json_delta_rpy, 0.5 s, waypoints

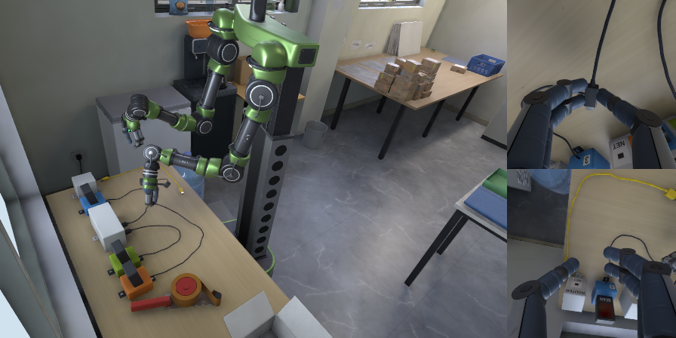R 510 -181 1022, -1 0 -100, -53 85 0, 31, tips 0 -24 145, 12 23 146, -12 23 146. L 480 76 865, -1 -4 -100, 44 90 -4, 10, tips 0 14 144, 12 -14 147, -12 -14 146. Base. Camera 600 1173 1906, -39 -70 -60, -91 40 13

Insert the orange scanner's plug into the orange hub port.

{"right": {"position": {"x": 0.0, "y": 0.2, "z": -0.1}, "thumb": {"thumb_x": 0.0, "thumb_y": -0.3, "thumb_z": -0.1}, "index": {"index_x": 0.0, "index_y": -0.4, "index_z": -0.1}, "middle": {"middle_x": 0.0, "middle_y": 0.6, "middle_z": 0.6}}, "left": {"position": {"x": 100.4, "y": 27.9, "z": -4.9}, "rotation": {"roll": -0.2, "pitch": 2.0, "yaw": 40.1}, "grip": 0.00, "thumb": {"thumb_x": 0.0, "thumb_y": -26.0, "thumb_z": -14.0}, "index": {"index_x": 0.0, "index_y": 25.0, "index_z": -12.0}, "middle": {"middle_x": 0.0, "middle_y": 23.0, "middle_z": -12.0}}, "base": {"forward": -0.1, "left": 0.0, "turn_left": 0.0}}
